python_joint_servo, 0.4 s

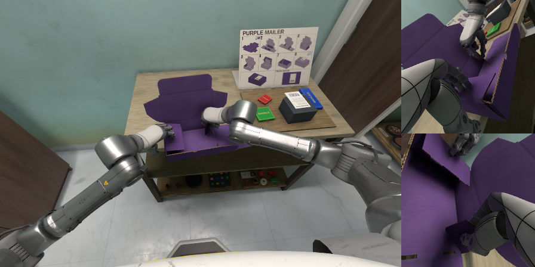R joints 36 42 -58 108 31 -44 4, 634 -91 865, 34 -1 -94, 43 89 15, 0, tips 18 44 132, 18 57 135, 7 49 68, -11 47 60. L joints 13 36 -43 128 14 -58 19, 528 101 897, 29 -11 -95, -69 66 -29, 67, tips 12 -9 134, 25 -93 135, 6 -93 135, -12 -93 131. Torso joints 785. Base. Head -5 52. Camera 128 -7 1476, 61 -6 -79, -9 -100 0
right.servo_j([0.625, 0.735, -1.016, 1.888, 0.542, -0.761, 0.069])
right.gripper.move(0.000)
right.move_thumb(0.018, 0.044, 0.132)
right.move_index(0.018, 0.057, 0.135)
right.move_middle(0.007, 0.049, 0.068)
right.move_ring(-0.011, 0.047, 0.060)
left.servo_j([0.224, 0.633, -0.751, 2.238, 0.242, -1.004, 0.328])
left.gripper.move(0.067)
left.move_thumb(0.012, -0.009, 0.134)
left.move_index(0.025, -0.093, 0.135)
left.move_middle(0.006, -0.093, 0.135)
left.move_ring(-0.012, -0.093, 0.131)
torso.move(0.785)
base.move(0.000, 0.000, 0.000)
head.move(-0.092, 0.915)

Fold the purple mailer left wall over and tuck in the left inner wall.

right.servo_j([0.626, 0.735, -1.016, 1.888, 0.544, -0.761, 0.069])
right.move_thumb(0.020, 0.071, 0.119)
right.move_index(0.024, 0.025, 0.118)
right.move_middle(0.007, 0.048, 0.068)
left.servo_j([0.224, 0.633, -0.751, 2.241, 0.243, -1.008, 0.329])
left.move_thumb(0.012, -0.010, 0.134)
left.move_middle(0.008, -0.092, 0.136)
left.move_ring(-0.012, -0.092, 0.132)
